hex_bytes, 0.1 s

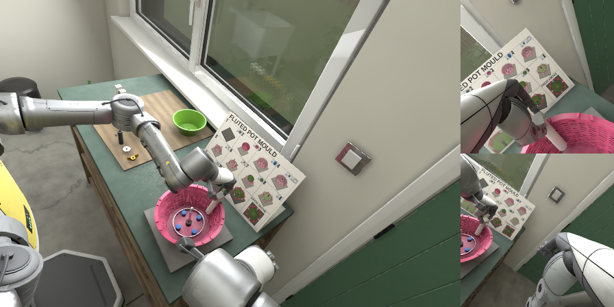R 136 534 171, 0 100 0, 79 0 62, 104, tips 9 -10 133, 25 112 135, 6 113 135, -11 113 131. L 122 720 503, 0 100 0, -84 0 -54, 10, tips 16 -32 134, 16 -68 135, 7 -48 68, -11 -47 60. Base. Camera 867, 15 70 70, 98 -22 0

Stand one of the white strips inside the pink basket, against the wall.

8008008008008008000008008008008008008008008008008008008007F77EF8157FE7FF7F2FFF800800800800800800800800800800800800800800800
